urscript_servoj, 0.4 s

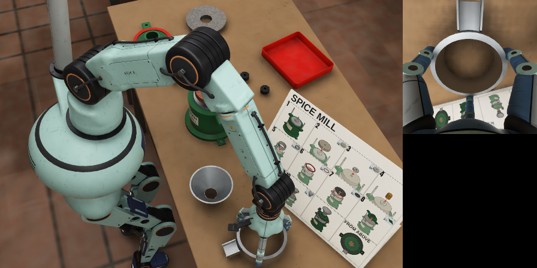R joints 55 44 97 12 36 -124, 277 -439 42, 0 0 -100, 50 86 0, 126, tips 0 -74 147, 60 35 147, -61 35 147. Torso joints 269. Base. Camera -63 -894 1275, 20 54 -82, 94 -34 0
servoj([0.9621, 0.7613, 1.6868, 0.2058, 0.6231, -2.1694])
rq_move(28)
set_thumb([0.000, -0.074, 0.147])
set_index([0.060, 0.035, 0.147])
set_middle([-0.061, 0.035, 0.147])
set_torso([0.269])
set_base([0.000, 0.000, 0.0000])

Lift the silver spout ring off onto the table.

servoj([0.9602, 0.7710, 1.6844, 0.2059, 0.6133, -2.1680])
rq_move(55)
set_thumb([0.000, -0.059, 0.150])
set_index([0.040, 0.022, 0.148])
set_middle([-0.039, 0.022, 0.148])
